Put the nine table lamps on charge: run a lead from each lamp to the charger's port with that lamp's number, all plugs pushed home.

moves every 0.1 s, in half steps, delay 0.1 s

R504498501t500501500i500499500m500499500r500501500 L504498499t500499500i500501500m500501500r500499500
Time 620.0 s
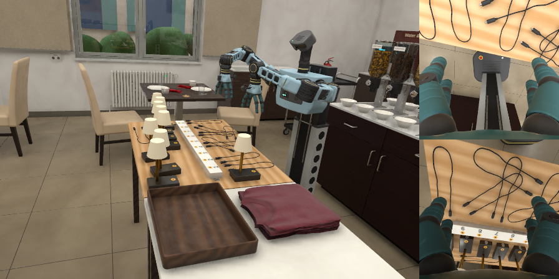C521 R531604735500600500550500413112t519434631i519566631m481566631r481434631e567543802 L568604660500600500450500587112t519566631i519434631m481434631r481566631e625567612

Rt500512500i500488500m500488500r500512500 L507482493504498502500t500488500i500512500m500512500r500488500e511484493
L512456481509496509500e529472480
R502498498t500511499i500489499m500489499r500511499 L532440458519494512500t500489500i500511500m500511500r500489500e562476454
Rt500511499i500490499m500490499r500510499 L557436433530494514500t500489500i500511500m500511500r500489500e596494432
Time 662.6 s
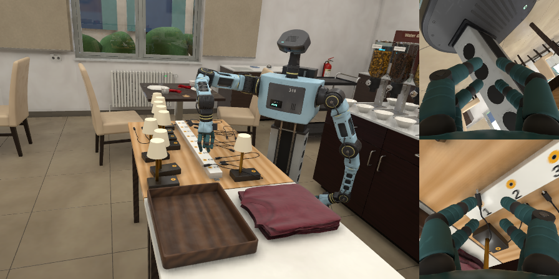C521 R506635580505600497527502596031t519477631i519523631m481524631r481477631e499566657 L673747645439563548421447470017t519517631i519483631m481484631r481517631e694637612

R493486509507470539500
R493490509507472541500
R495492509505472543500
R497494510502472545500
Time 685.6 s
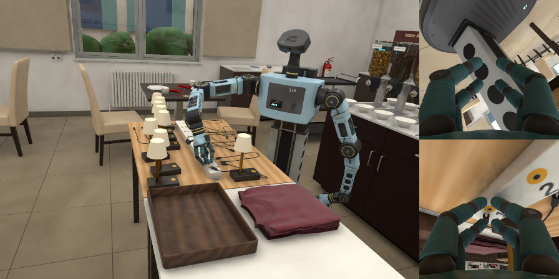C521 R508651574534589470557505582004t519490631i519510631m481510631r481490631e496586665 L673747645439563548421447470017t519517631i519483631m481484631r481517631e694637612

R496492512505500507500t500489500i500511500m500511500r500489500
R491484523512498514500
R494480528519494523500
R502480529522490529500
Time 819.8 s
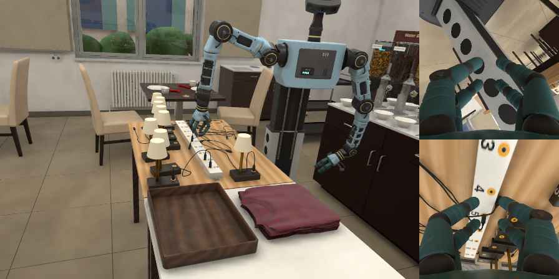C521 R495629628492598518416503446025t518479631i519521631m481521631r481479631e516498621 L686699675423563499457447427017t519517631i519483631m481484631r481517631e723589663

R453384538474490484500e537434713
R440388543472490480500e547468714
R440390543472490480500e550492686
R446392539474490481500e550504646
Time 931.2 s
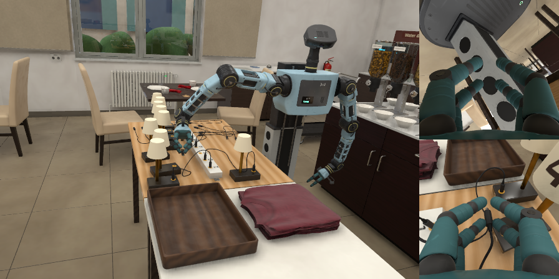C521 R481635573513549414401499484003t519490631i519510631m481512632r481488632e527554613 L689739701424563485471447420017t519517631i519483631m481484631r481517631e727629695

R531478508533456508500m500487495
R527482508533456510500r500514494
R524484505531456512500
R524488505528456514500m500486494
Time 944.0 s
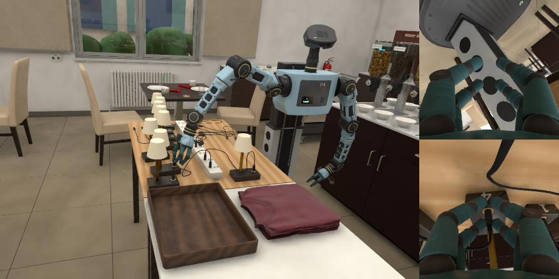C521 R475652573470592476543490410003t519490631i519510631m481511631r481489631e538543603 L689739701424563485471447420017t519517631i519483631m481484631r481517631e727629695

hold
R502498502r500536476
R502502502t500494500i500506500m500470479r500530479
Rt500483500i500518500m500481484r500519484
Rm500484486r500516486
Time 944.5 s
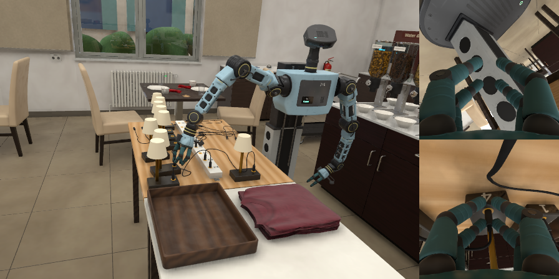C521 R475653573470592476543490410016t519483631i519515631m481511630r481488630e537543603 L689739701424563485471447420017t519517631i519483631m481484631r481517631e727629695

Rm500487488r500513488
Rm500490491r500511491
Rm500492494r500509493
Rm500494496r500506495
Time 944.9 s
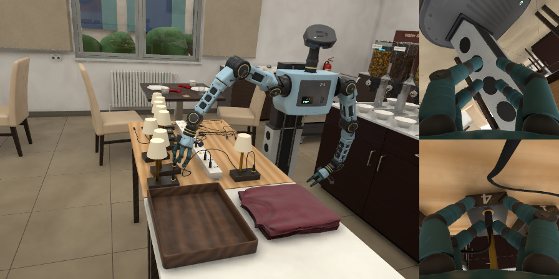C521 R474653573470592476543490410038t519473631i519527631m481512626r481488626e537543603 L689739701424563485471447420017t519517631i519483631m481484631r481517631e727629695

Rm500497498r500504498
Rm500499500r500501500
R502494502m500503502r500498502
R504486502m500506503r500494503
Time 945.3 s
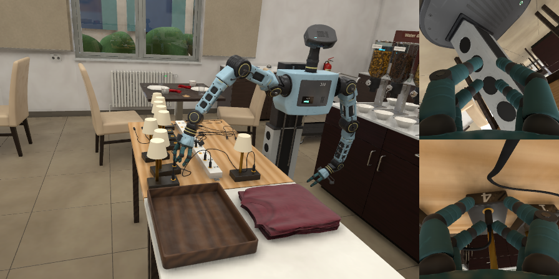C521 R475652573470592476543490410038t519473631i519527631m481512626r481488626e537543603 L689739701424563485471447420017t519517631i519483631m481484631r481517631e727629695

R511466507m500508503r500492503
R516444514m500511504r500489504
R515418528502500500500m500510503r500490503
R503402541506500499500m500508502r500492502
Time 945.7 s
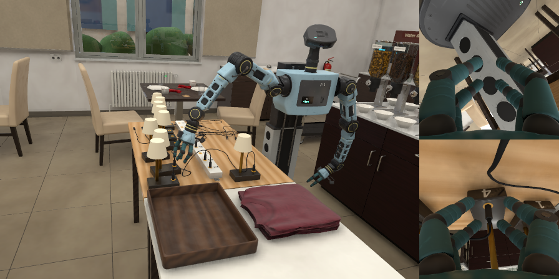C521 R476645575469592476543491410038t519473631i519527631m481523630r481478630e540536604 L689739701424563485471447420017t519517631i519483631m481484631r481517631e727629695

R477392550513494496500e548456484
R456390557515486492500t500505500i500495500m500496501r500504501e535478482
R444386559518480488500m500496501r500504501e517490492
R443384563518478486500t500505500i500495500m500495500r500504500
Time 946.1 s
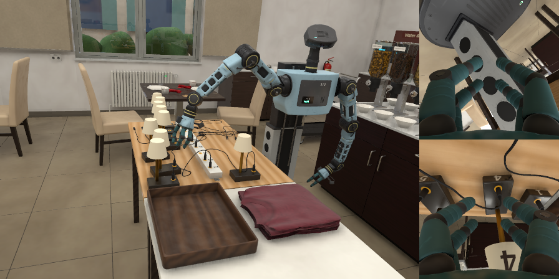C521 R473631582473594479547494412034t519475631i519526631m481524631r481476631e546531603 L689739701424563485471447420017t519517631i519483631m481484631r481517631e727629695

R445382565516478486500t500504499i500494499m500495499r500505499
R447382568516478488500t500508497i500488496m500488496r500512496
R451378564516478488500t500501500i500499500m500499500r500501500
R456378559513478490500t500498501m500503501
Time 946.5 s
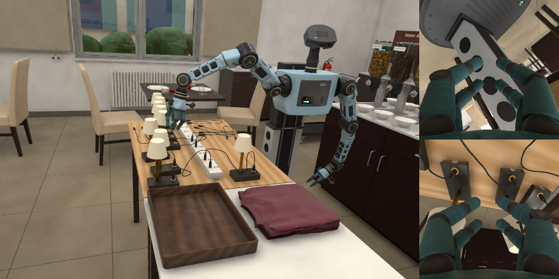C521 R463610593483597485558498419017t519483630i519516629m481516629r481484629e544529606 L689739701424563485471447420017t519517631i519483631m481484631r481517631e727629695

R465380550513480490500r500495502
R473390539511482491500r500497501
R482412528511484491500
R487436521509486493500
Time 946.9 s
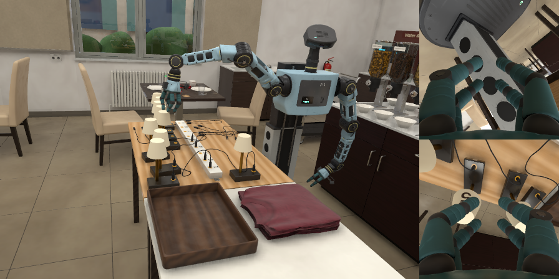C521 R458594599489599489565499424025t519479631i519520631m481521631r481480631e541530610 L689739701424563485471447420017t519517631i519483631m481484631r481517631e727629695

R494462513e485514508
Re492510501
hold
hold
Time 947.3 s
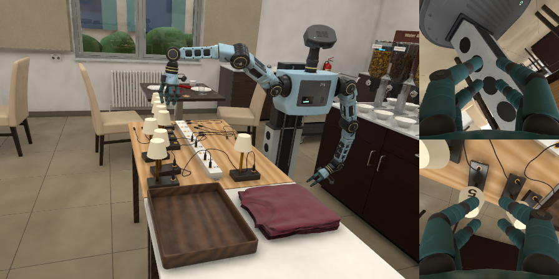C521 R457588601492599492569500427025t519479631i519521631m481521631r481479631e538531612 L689739701424563485471447420017t519517631i519483631m481484631r481517631e728629695

hold
hold
B498501497
B491504486
B482510471
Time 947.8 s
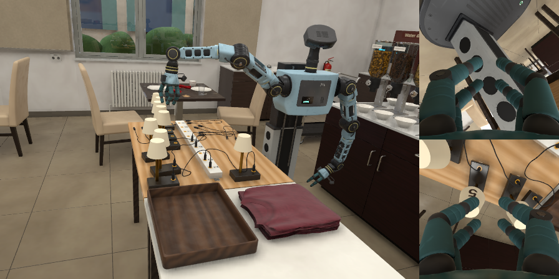C521 R457588602492599492569500427025t519479631i519521631m481521631r481479631e538532612 L689739701424563486471447421017t519517631i519483631m481484631r481517631e728629696

B473516456
B465520444
B460523435
B457526429
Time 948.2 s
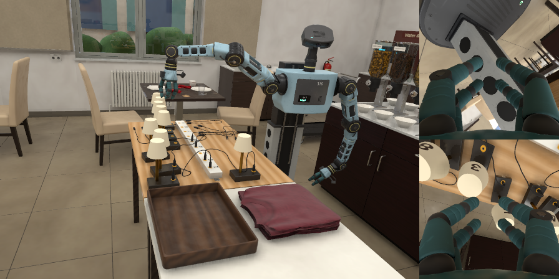C521 R452588636491599493560500420025t519479631i519521631m481521631r481479631e534531637 L694739707423563495461447425017t519517631i519483631m481484631r481517631e732629697

B456527428
B457526430
B460523435
B466520444
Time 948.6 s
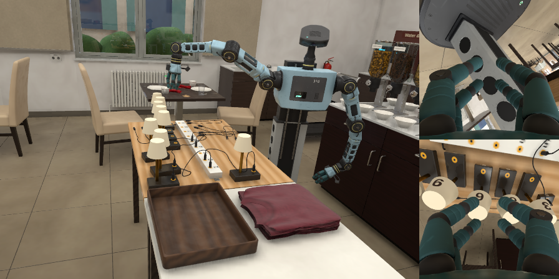C521 R454588705489599495539499408025t519479631i519521631m481521631r481479631e534532690 L706739716424563513445447436017t519517631i519483631m481484631r481517631e741629697

B473515456
R499500492 B482510470
B491505486
hold
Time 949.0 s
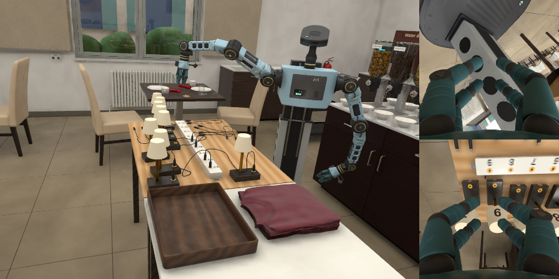C521 R461588738489599496528499404025t519479631i519521631m481521631r481479631e538532710 L713739720426563522438446443017t519517631i519483631m481484631r481517631e745629697

hold
hold
hold
hold
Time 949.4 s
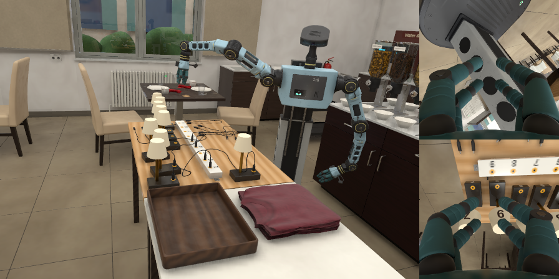C521 R461588737489599497528500404025t519479631i519521631m481521631r481479631e538532710 L713739719426563522438447443017t519517631i519483631m481484631r481517631e745629697

hold
hold
hold
hold
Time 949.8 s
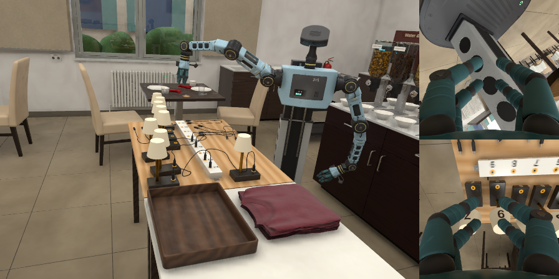C521 R461588737489599496528500404025t519479631i519521631m481521631r481479631e538532710 L713739720426563522438447443017t519517631i519483631m481484631r481517631e745629697

hold
R504498501498502500500
R508504497490512501500
R515514492472532498500
R526526487448562495500e506490517
